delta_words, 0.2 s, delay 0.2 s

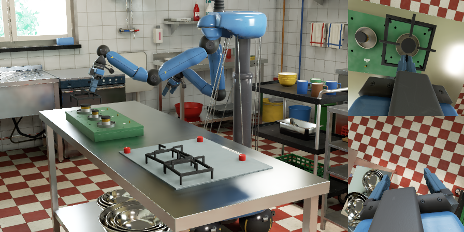R -50 616 3376, -48 83 30, 54 0 84, 94. L -468 468 2697, -30 94 -16, -46 0 89, 6. Base. Camera 650, 0 23 97, 100 1 0

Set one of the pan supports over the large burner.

R right 1 tipaway 0 L left 4 down 44 away 6 tipaway 0 close 5 B500500500
